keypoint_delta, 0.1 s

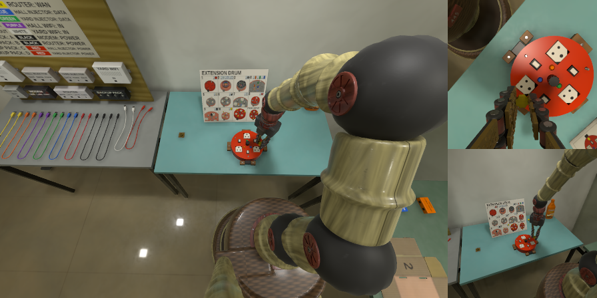R 173 746 415, 1 100 0, -70 0 72, 17. Base. Camera 856, 0 89 45, 100 0 0

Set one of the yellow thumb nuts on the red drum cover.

R477502484499501515502501488
